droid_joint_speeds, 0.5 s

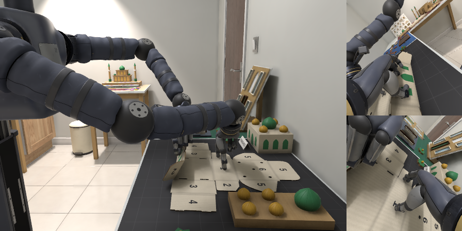R joints 59 3 -56 45 77 -64 -57, 620 40 17, 2 1 -100, 12 99 1, 80, tips 13 -1 124, 23 94 126, 7 95 125, -10 40 66, -22 39 59. L joints 91 32 -132 90 7 33 62, 464 30 48, -4 -37 -93, 10 92 -37, 36, tips 9 -13 115, 15 -84 116, 7 -43 75, -10 -40 66, -21 -39 60. Torso joints 677. Base. Camera 414 -756 378, 5 97 -24, 100 -6 -2

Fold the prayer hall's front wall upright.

[0.00, -0.01, 0.00, -0.01, 0.00, 0.00, -0.01, 0.32, 0.005, 0.001, 0.000, 0.000, 0.000, 0.000, 0.000, 0.000, 0.000, 0.000, 0.000, 0.000, 0.000, 0.000, 0.000, 0.01, 0.02, 0.01, -0.08, -0.01, 0.05, 0.03, 0.59, 0.010, 0.007, 0.000, 0.000, 0.000, 0.000, 0.000, 0.000, 0.000, 0.000, 0.000, 0.000, 0.000, 0.000, 0.000, 0.002, 0.000, 0.000, 0.000]
